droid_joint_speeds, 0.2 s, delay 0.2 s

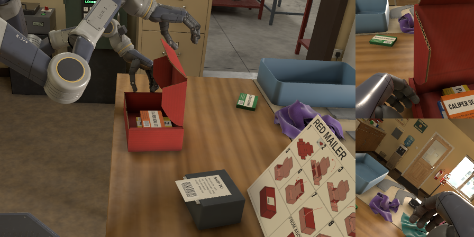R joints 7 65 -57 84 7 -78 52, 646 4 301, 44 2 -90, 90 3 44, 41, tips 15 19 124, 22 75 126, 4 75 125, -13 76 121, -28 78 109. L joints 39 24 -44 91 37 -65 26, 549 128 90, 2 -58 -81, -99 -12 6, 47, tips 15 -16 124, 21 -77 125, 4 -78 125, -12 -78 121, -28 -80 109. Torso joints 606. Base. Camera 447 -1111 675, 16 86 -49, 99 -13 9

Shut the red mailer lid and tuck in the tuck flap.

[0.01, -0.01, 0.00, -0.05, 0.00, 0.06, -0.01, 0.57, 0.000, 0.000, 0.000, 0.000, 0.000, 0.000, 0.000, 0.000, 0.000, 0.000, 0.000, 0.000, 0.000, 0.000, 0.000, 0.00, 0.00, 0.00, 0.00, 0.00, 0.00, 0.00, 0.49, 0.000, 0.000, 0.000, 0.000, 0.000, 0.000, 0.000, 0.000, 0.000, 0.000, 0.000, 0.000, 0.000, 0.000, 0.000, 0.000, 0.000, 0.000, 0.00]
